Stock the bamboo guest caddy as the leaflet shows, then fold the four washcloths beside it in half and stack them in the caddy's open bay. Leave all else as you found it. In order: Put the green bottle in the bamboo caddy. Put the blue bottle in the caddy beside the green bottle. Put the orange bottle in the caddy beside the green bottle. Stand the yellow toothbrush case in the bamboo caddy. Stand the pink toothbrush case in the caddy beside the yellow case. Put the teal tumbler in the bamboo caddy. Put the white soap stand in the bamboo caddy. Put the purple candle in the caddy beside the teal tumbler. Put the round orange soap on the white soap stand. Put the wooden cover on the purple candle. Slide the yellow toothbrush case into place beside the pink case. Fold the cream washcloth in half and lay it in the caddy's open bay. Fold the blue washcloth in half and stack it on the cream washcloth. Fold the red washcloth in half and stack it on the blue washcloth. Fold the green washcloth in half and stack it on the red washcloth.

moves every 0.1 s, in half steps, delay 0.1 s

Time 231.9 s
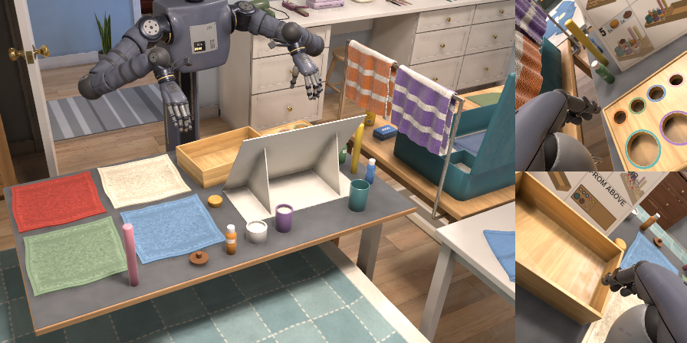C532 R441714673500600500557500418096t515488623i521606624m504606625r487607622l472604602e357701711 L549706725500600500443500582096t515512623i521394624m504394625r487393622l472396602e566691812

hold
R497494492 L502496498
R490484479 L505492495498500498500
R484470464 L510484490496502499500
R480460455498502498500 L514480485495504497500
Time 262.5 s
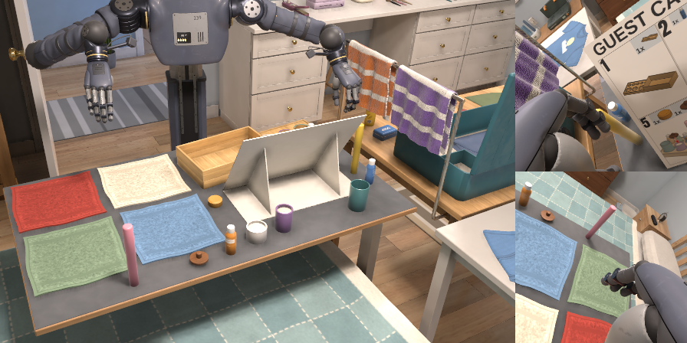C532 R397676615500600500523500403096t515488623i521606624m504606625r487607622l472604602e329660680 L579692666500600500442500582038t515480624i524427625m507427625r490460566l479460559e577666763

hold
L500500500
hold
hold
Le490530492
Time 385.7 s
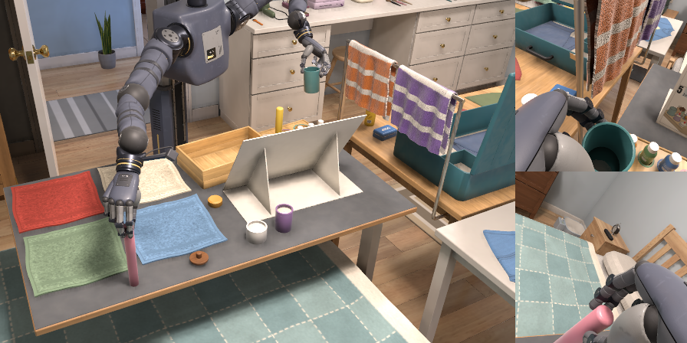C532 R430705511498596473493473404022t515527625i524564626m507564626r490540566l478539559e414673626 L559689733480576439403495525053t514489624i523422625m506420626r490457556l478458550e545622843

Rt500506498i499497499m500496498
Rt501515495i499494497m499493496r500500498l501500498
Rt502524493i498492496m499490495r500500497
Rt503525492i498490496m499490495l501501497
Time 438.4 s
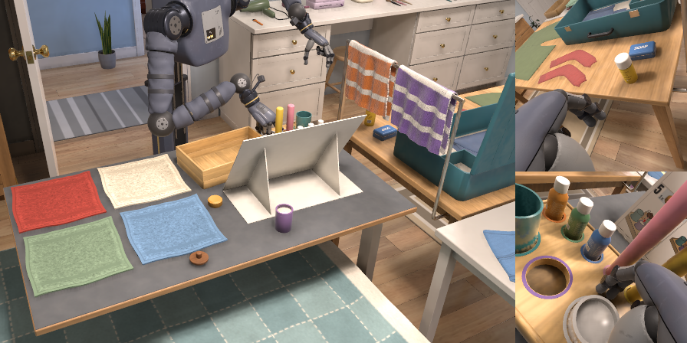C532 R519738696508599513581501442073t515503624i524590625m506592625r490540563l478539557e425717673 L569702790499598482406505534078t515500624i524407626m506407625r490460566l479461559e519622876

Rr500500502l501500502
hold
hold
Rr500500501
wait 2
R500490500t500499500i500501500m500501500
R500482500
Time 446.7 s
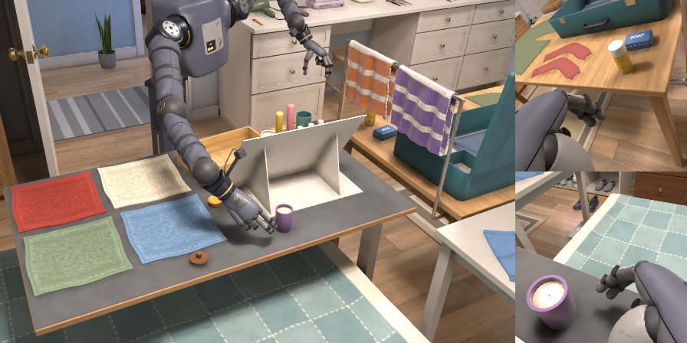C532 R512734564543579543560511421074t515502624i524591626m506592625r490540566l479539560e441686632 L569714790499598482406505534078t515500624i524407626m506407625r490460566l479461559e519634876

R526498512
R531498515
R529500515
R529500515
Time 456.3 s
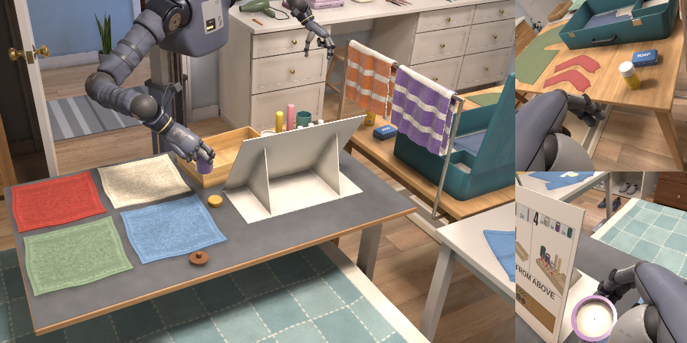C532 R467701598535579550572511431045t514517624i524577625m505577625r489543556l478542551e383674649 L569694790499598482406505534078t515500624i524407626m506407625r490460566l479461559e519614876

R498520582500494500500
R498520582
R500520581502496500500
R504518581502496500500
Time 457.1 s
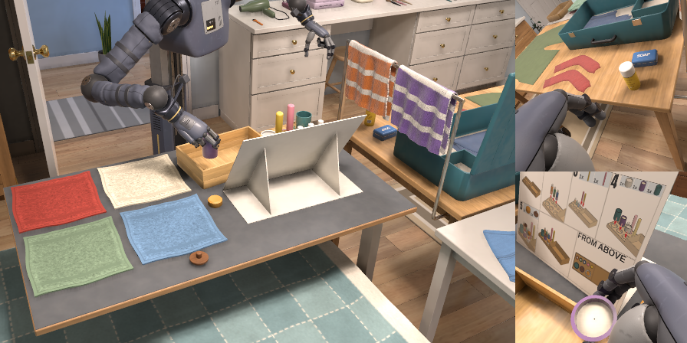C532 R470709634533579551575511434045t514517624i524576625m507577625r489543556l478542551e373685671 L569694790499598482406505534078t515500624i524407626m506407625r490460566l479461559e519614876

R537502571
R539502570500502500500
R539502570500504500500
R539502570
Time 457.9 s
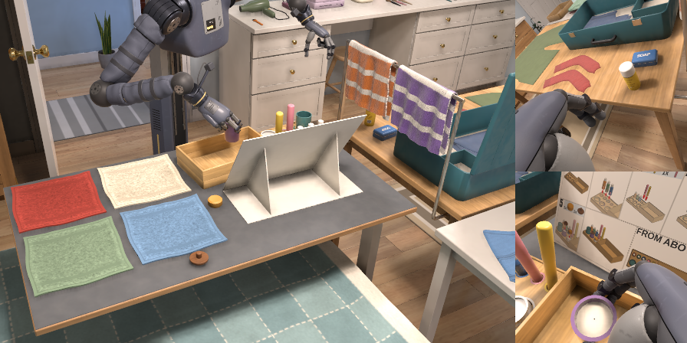C532 R486711665535579550572511431045t514517624i524576625m507577625r489543556l478542551e377693680 L569694790499598482406505534078t515500624i524407626m506407625r490460566l479461559e519614876

R540502566500502500500
R541500558500504500500
R541500550500506500500
R542500543500508500500
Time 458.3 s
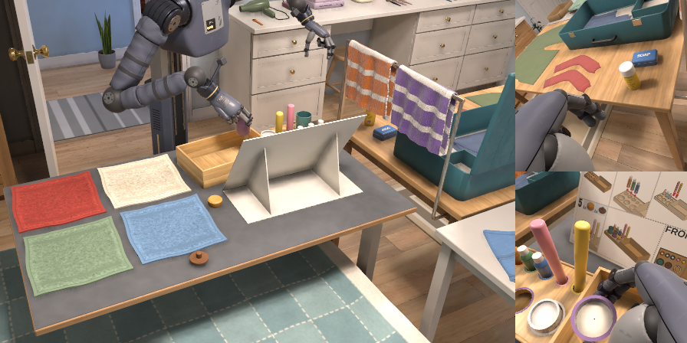C532 R495711679537579549570511429045t514517624i524576625m507577625r489543556l478542551e385701685 L569694790499598482406505534078t515500624i524407626m506407625r490460566l479461559e519614876

R543500539500508500500
R543500537500508500500
R545500535500508500500
R545500535500508500500
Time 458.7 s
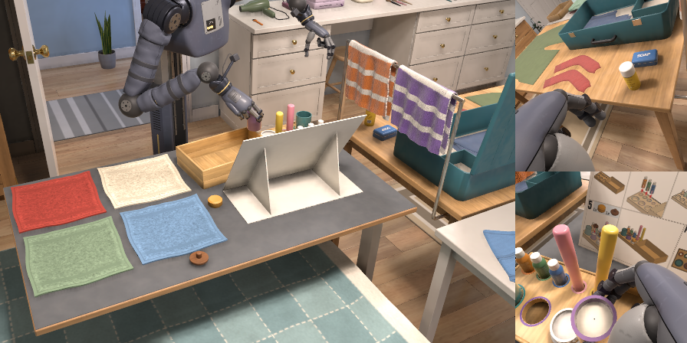C532 R505712687540579546565511425045t514517624i524576625m507577625r489543556l478542551e397708691 L569694790499598482406505534078t515500624i524407626m506407625r490460566l479461559e519614876

R545500537500508500500
R543500537500508500500t504532491e547514514
R543500537500508500500e542508485
R545500535500508498500e546506482
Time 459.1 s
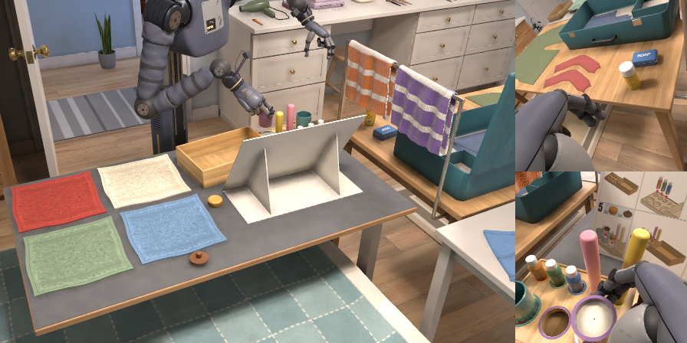C532 R515712695543579543560511421045t514517624i524576625m507577625r489543556l478542551e409713697 L569694790499598482406505534078t515500624i524407626m506407625r490460566l479461559e519614876

R544500533500508498500e549506491
R542502533500510500500e550504493
R542506533500508500500e547502492
R535512524500506500500e536498486
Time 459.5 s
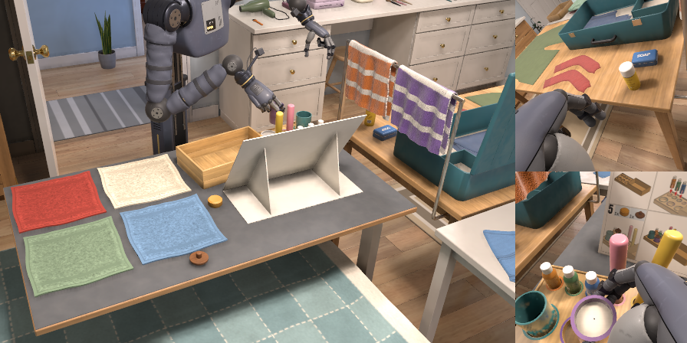C532 R525712703546579540554510417045t515517624i524576625m507577625r489543556l478542551e419714695 L569694790499598482406505534078t515500624i524407626m506407625r490460566l479461559e519614876

R527516516502506500500e525496477
R522520508502506500500e518496475
R519524505500504500500e512498488
R517524503500504500500e507500495
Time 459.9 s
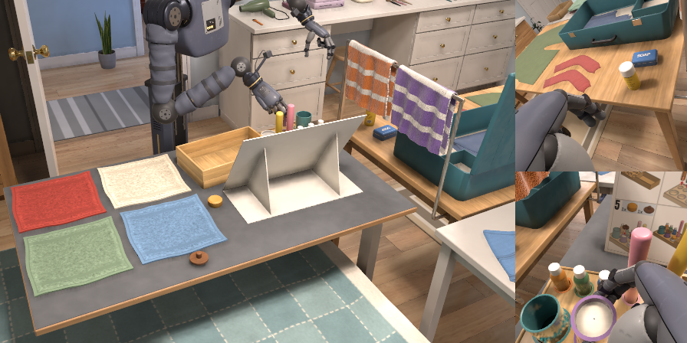C532 R532717706548579538551511414045t515517624i524576625m507577625r489543556l478542551e426713690 L569694790499598482406505534078t515500624i524407626m506407625r490460566l479461559e519614876

R513520504e507498491
R509516505500502500500e506498487
R506510501e508496486
R504504499e505498491
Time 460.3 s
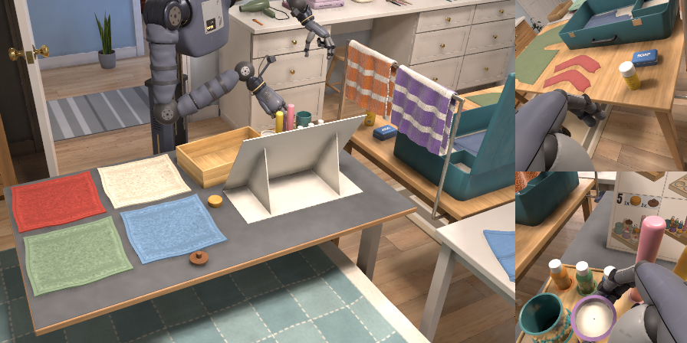C532 R535721707548579537549511413045t515517624i524576625m507577625r489543556l478542551e427713689 L569694790499598482406505534078t515500624i524407626m506407625r490460566l479461559e519614876

Re502498498
hold
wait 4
R498498498
Rt505532491m499484496
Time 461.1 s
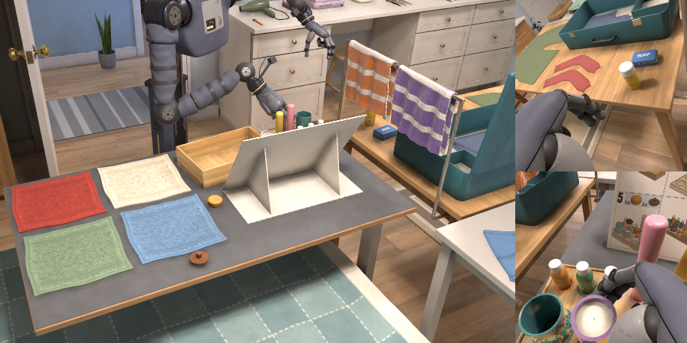C532 R535722707548579537549511413045t515517624i524576625m507577625r489543556l478542551e428713688 L569694790499598482406505534078t515500624i524407626m506407625r490460566l479461559e519614876

hold
hold
R500502500
R500504500
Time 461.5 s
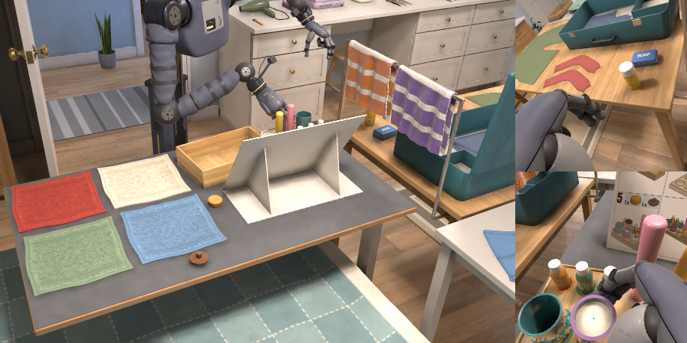C532 R535722707549579537549511413045t516517624i524577625m506576625r489543556l478542551e428713687 L569694790499598482406505534078t515500624i524407626m506407625r490460566l479461559e519614876

R500508502498502500500
R500510502
R500512502498500502500t502532491
R500512502
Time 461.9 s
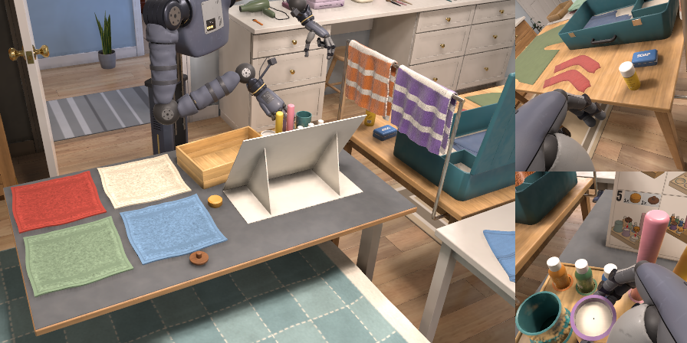C532 R535723707549580536548510413045t517517624i524577625m506576625r489543556l478542551e427713688 L569694790499598482406505534078t515500624i524407626m506407625r490460566l479461559e519614876

R500508500
R500504500
hold
hold
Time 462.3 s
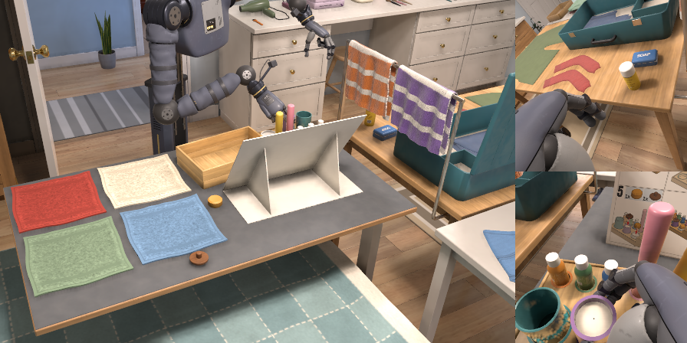C532 R535726707548580536548510413045t516517624i524577625m506576625r489543556l478542551e427713689 L569694790499598482406505534078t515500624i524407626m506407625r490460566l479461559e519614876

R500500500t501532491
R500502498
R500504498
R498506498
R498506498
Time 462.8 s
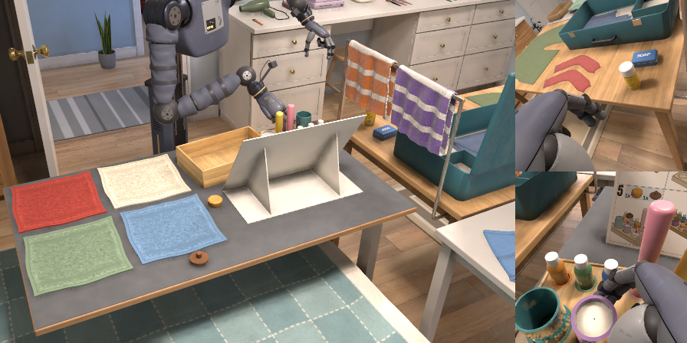C532 R535726707548580536548510413045t515517624i524577625m506577625r489543556l478542551e427713689 L569694790499598482406505534078t515500624i524407626m506407625r490460566l479461559e519614876

R500506500
R500506500
R500506500
R498506500
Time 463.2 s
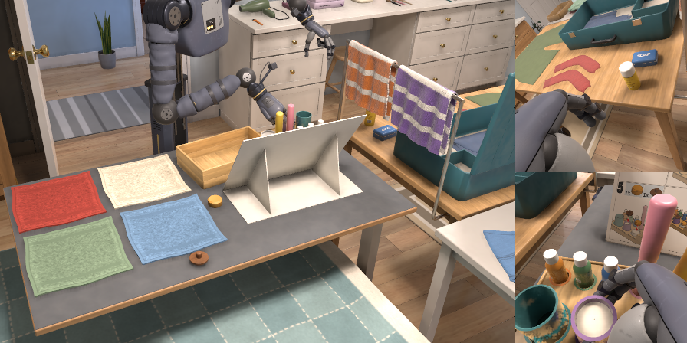C532 R535728707548580536548510413045t515517624i524577625m506577625r489543556l478542551e426713689 L569694790499598482406505534078t515500624i524407626m506407625r490460566l479461559e519614876

hold
hold
hold
R500502498
hold
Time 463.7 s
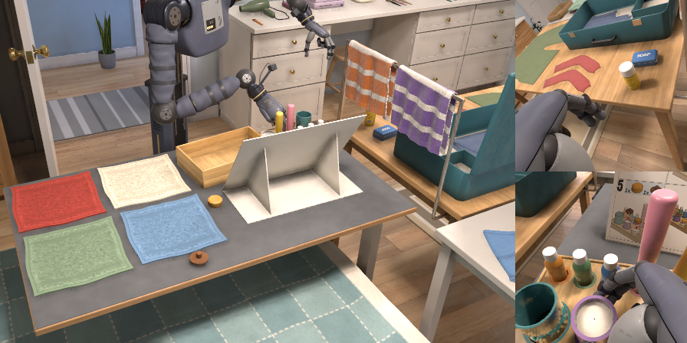C532 R535729707548580536548510413045t515517624i524577625m506577625r489543556l478542551e426713689 L569694790499598482406505534078t515500624i524407626m506407625r490460566l479461559e519614876

R500506500
R500508500
R500508500e501500494
R500506500
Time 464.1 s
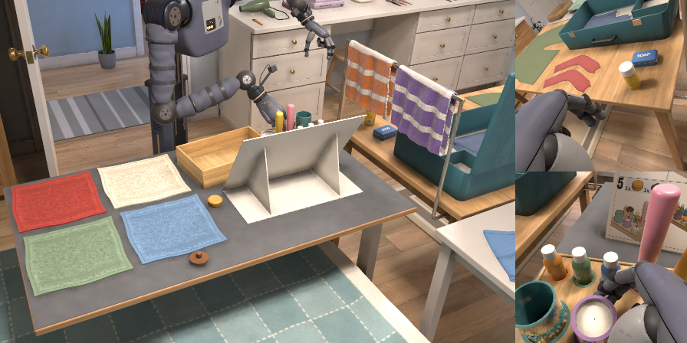C532 R535730707548580536548510413045t515517624i524577625m506577625r489543556l478542551e425713689 L569694790499598482406505534078t515500624i524407626m506407625r490460566l479461559e519614876

R500508500
R500508500
R500506500
hold
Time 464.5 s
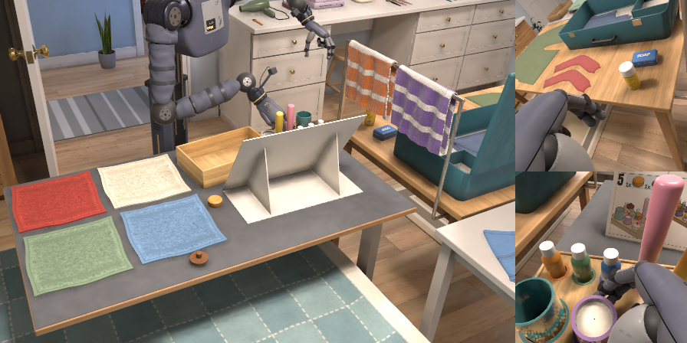C532 R535732707548580536548510413045t515517624i524577625m506577625r489543556l478542551e425713688 L569694790499598482406505534078t515500624i524407626m506407625r490460566l479461559e519614876

hold
R498502500t502524495i498487498m500488497
Rt501508499i499496499m500496499
Rt500499500i500501500m500501500
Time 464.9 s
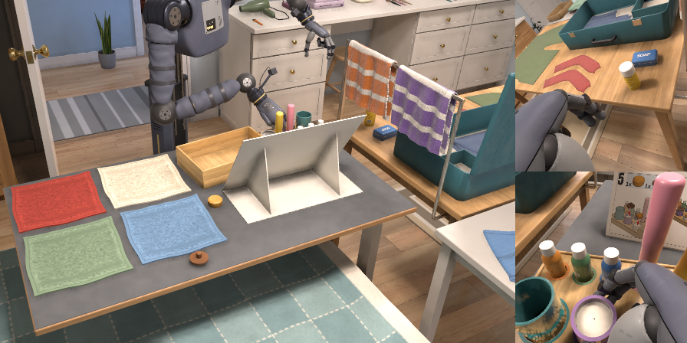C532 R535733707548580536548510413045t515517624i524577626m506577625r489543556l478542551e425713688 L569694790499598482406505534078t515500624i524407626m506407625r490460566l479461559e519614876

Rt500498500i500502500m500502500
Rt500497500i500503500m500503500
Rt500496500i500504500m500504500
Rt500491500i500509500m500509500r500498504l501498504
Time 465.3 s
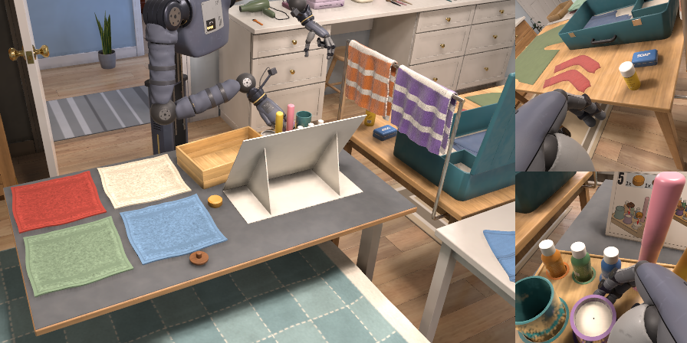C532 R535733707548580536548510413051t515513624i524580625m506580626r489543556l478542551e425713688 L569694790499598482406505534078t515500624i524407626m506407625r490460566l479461559e519614876

Rt500493500i500506500m500506500r500499504l500499503
Rt500496500r501498507l501498506
hold
Rt500501500r500500504l500500503
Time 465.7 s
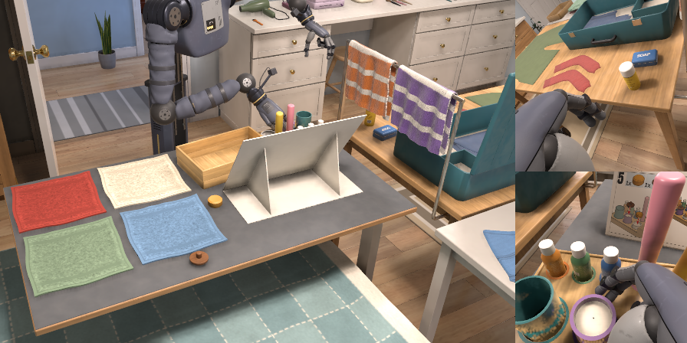C532 R535733707548580536548510413065t515506624i524586626m506587626r490541562l478540556e425713688 L569694790499598482406505534078t515500624i524407626m506407625r490460566l479461559e519614876

Rr500500502l500500502
Rr500500502l500500502
hold
Rr500500502
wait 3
R500492500
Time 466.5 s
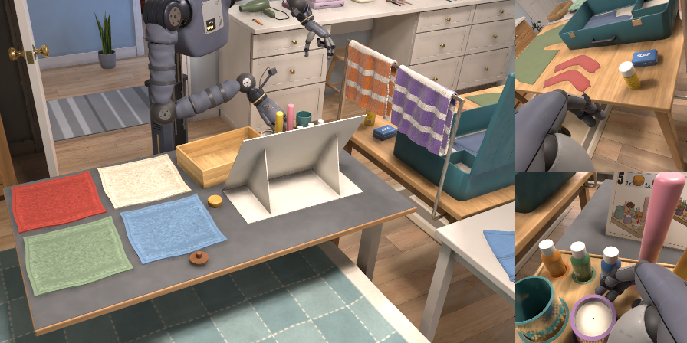C532 R535733707548580536548510413064t515507624i524586626m506587626r490541566l478539559e425713688 L569694790499598482406505534078t515500624i524407626m506407625r490460566l479461559e519614876

R498486500
R498478500
R498472498
R496468499
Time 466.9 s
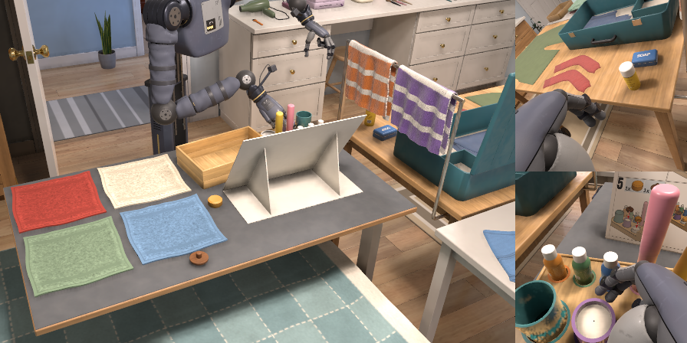C532 R535729707548580536548510413064t515507624i524586626m506587626r490541566l478539559e426713688 L569694790499598482406505534078t515500624i524407626m506407625r490460566l479461559e519614876

R494466499
R491464497
R487460496e506496489
R483458495
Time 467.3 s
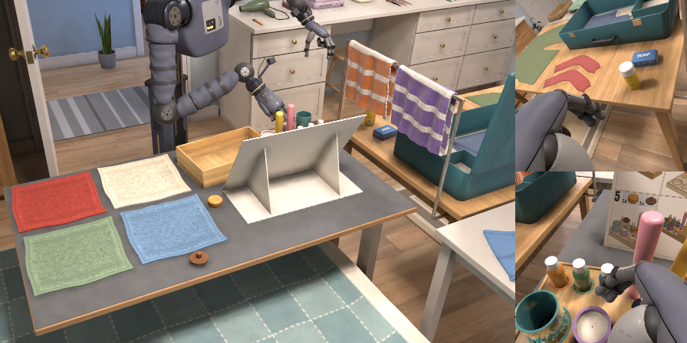C532 R533721706548580536548510413064t515507624i524586626m506587626r490541566l478539559e427713688 L569694790499598482406505534078t515500624i524407626m506407625r490460566l479461559e519614876

R479460494
R474466488498498500500
R467472483496496503500
R459482475497494505500
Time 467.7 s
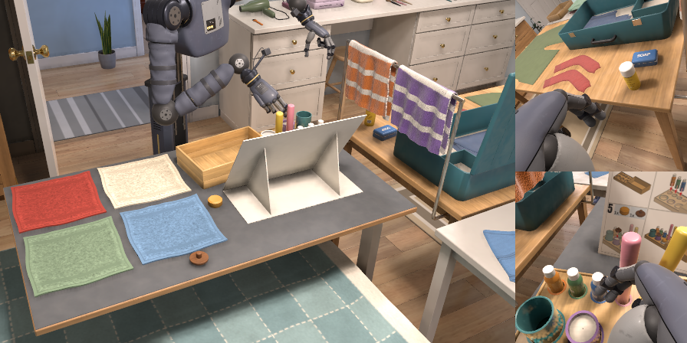C532 R528713704547581536549510413064t515507624i524586626m506587626r490541566l478539559e427712686 L569694790499598482406505534078t515500624i524407626m506407625r490460566l479461559e519614876

R455490465495492505500
R451494462493490507500e457480449
R448496460493488507500e452476447
R448496460493488507500e447472450
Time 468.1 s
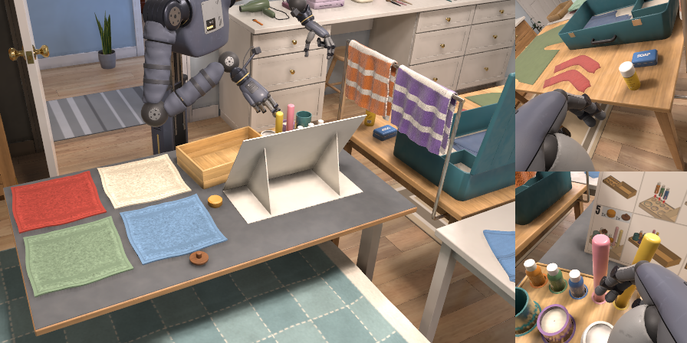C532 R517711697541584535554508416064t515507624i524586626m506587626r490541566l478539559e419709677 L569694790499598482406505534078t515500624i524407626m506407625r490460566l479461559e519614876

R449496462493490507500e445468453
R453498462493490505500e445464455
R469502471497492505500e460472466
R488502488
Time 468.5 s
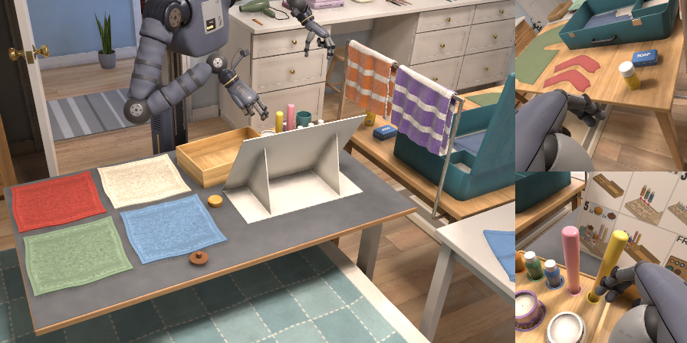C532 R507711688535588534560507421064t515507624i524586625m506587626r490541566l478539559e407702667 L569694790499598482406505534078t515500624i524407626m506407625r490460566l479461559e519614876

hold
hold
hold
R492504491498500500500t500498500i500502500m500502500
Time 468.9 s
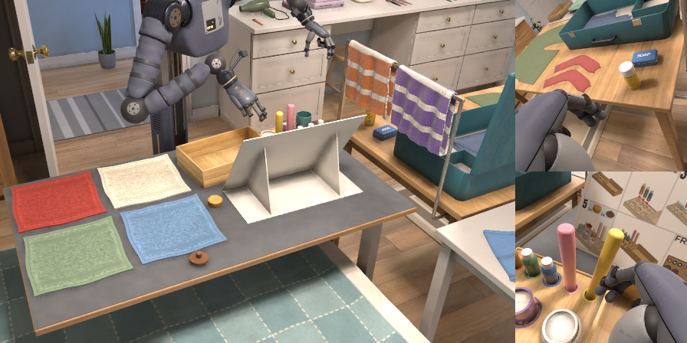C532 R506711688534588534561507421064t515507624i524586626m506587626r490541566l478539559e405701665 L569694790499598482406505534078t515500624i524407626m506407625r490460566l479461559e519614876

R485508482496498503500
R477514474495496505500
R472518466495494505500
R469522461495492507500
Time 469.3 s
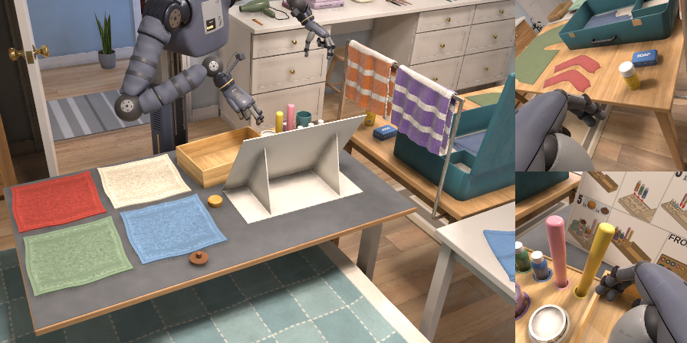C532 R502713683531590532562506422067t515506624i524588626m506588626r490541566l478539559e401698663 L569694790499598482406505534078t515500624i524407626m506407625r490460566l479461559e519614876

R466522457493494507500
R465518449493496507500
R462514444493498507500e453436465
R460510434493502505500e453428465
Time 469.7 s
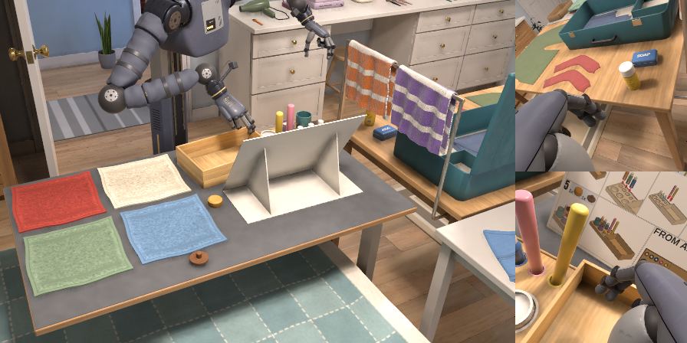C532 R494718673524593529565506425068t515506624i524588626m506588626r490541566l478539559e390687656 L569694790499598482406505534078t515500624i524407626m506407625r490460566l479461559e519614876

R458508424491506506500e454424469
R458504422491506506500e459424475
R458504422493506505500
R458504422493508505500
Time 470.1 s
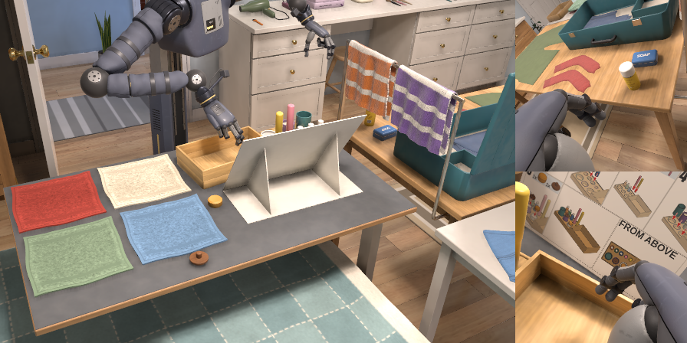C532 R485719656521595522562504422068t515506624i524588626m506588626r490541566l478539559e380671649 L569694790499598482406505534078t515500624i524407626m506407625r490460566l479461559e519614876

R458504422491508508500
R458504422491506508500
R460504422493506505500
R466506419493506505500
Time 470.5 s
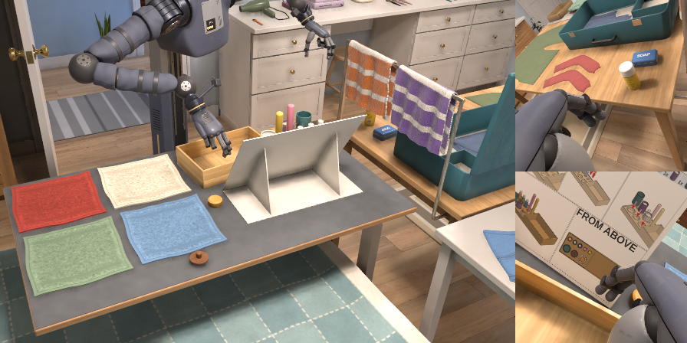C532 R476720638518597516558503419068t515506624i524588626m506588626r490541566l478539559e373659649 L569694790499598482406505534078t515500624i524407626m506407625r490460566l479461559e519614876

R471508418495506505500e494482499
R480510418497508505500e504482489
R486512417496508503500e511484484
R492512416496508503500
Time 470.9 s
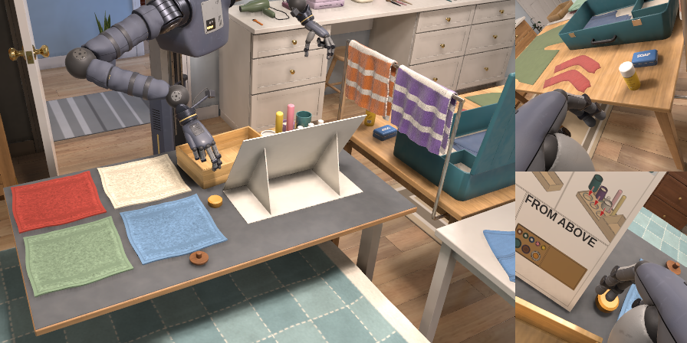C532 R470722620516598512554502416068t515506624i524588626m506588626r490541566l478539559e371655649 L569694790499598482406505534078t515500624i524407626m506407625r490460566l479461559e519614876

R495516422498506502500
R504524440498504502500
R513530459498504500500
R518530473
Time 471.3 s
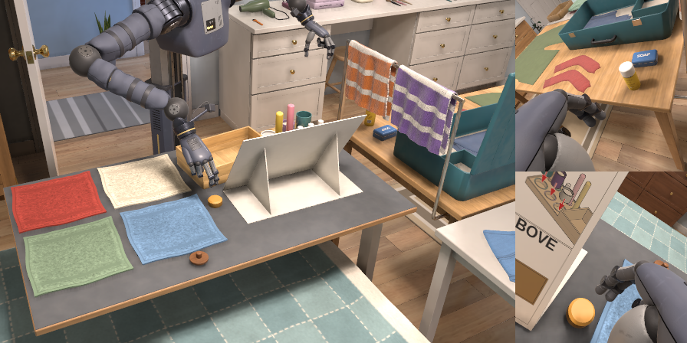C532 R470727605514598511551502414068t515506624i524588626m506588626r490541566l478539559e377650643 L569694790499598482406505534078t515500624i524407626m506407625r490460566l479461559e519614876

R517528479498502500500
R513522483e519512491
R510514490500502500500e512520498
R504508497e504514501
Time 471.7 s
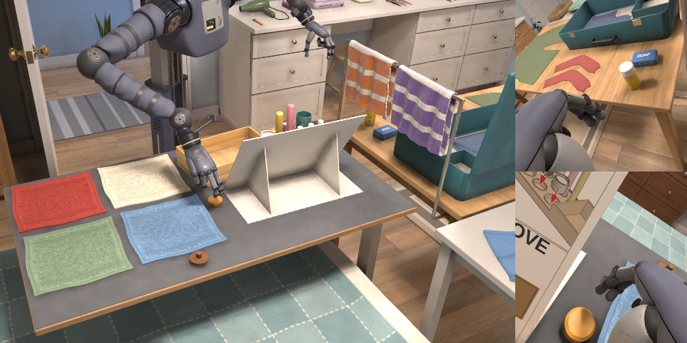C532 R473732600514599510549501413068t515506624i524588626m506588626r490541566l478539559e383650638 L569694790499598482406505534078t515500624i524407626m506407625r490460566l479461559e519614876

hold
hold
hold
R502500500
hold
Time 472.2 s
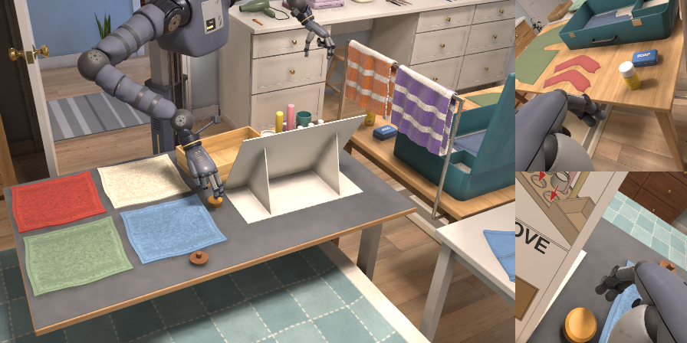C532 R473733600514598510549501413068t515506624i524588626m506588626r490541566l478539559e384652638 L569694790499598482406505534078t515500624i524407626m506407625r490460566l479461559e519614876

R502506500
R502514500
R506524499
R508532499
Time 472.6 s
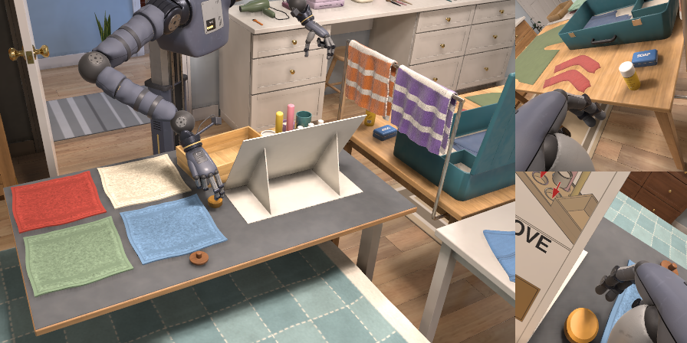C532 R474735600514598510549501413068t515506624i524588626m506588626r490541566l478539559e384654639 L569694790499598482406505534078t515500624i524407626m506407625r490460566l479461559e519614876

R506534501
R502532502
R500524500
R500516500
